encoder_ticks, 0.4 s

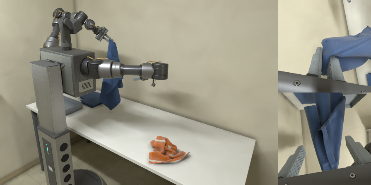R joints 96 65 -106 101 -25 54 52, 498 -255 388, -7 93 -35, -98 -12 -14, 80. L joints 143 24 -93 121 -56 1 77, 477 3 644, 62 -51 -60, -51 32 -80, 11. Torso joints 851. Base. Camera -748 -1157 850, 76 54 -36, 59 -81 4
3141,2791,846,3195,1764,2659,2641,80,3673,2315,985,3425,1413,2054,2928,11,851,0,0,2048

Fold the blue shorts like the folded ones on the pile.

3121,2762,849,3167,1769,2686,2653,75,3641,2351,996,3413,1452,2079,2832,6,851,0,0,2048
